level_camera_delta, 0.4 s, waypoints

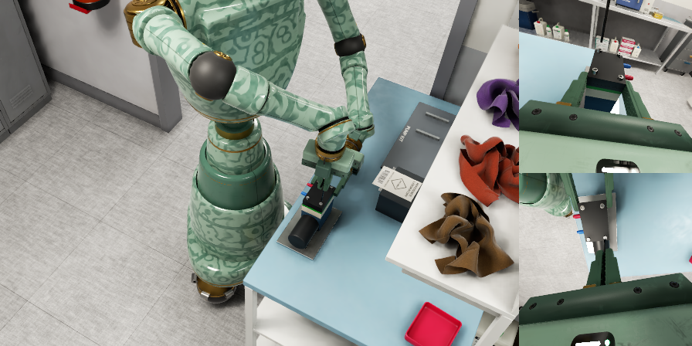R 168 1092 861, 0 100 1, 92 1 -39, 3. L 188 1194 935, -49 26 -83, -86 0 51, 56. Base. Camera 1296, 1 77 63, 100 -1 0

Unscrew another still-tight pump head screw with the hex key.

R499507499500500500497 L501500500500499500490 B500500500
